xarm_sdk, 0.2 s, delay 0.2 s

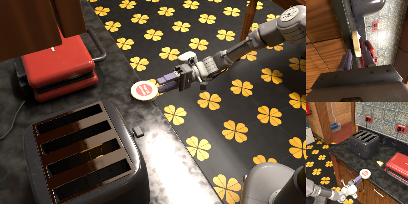R 648 -64 8, 70 71 0, 0 0 100, 34. Camera 436 650 758, 21 -63 -75, -95 -32 0
arm.set_servo_cartesian([648.0, -64.4, 8.3, 90.0, 0.3, 135.5])
arm.set_gripper_position(303)

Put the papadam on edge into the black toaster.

arm.set_servo_cartesian([661.8, -50.3, 9.6, 90.0, 0.3, 135.5])
arm.set_gripper_position(267)
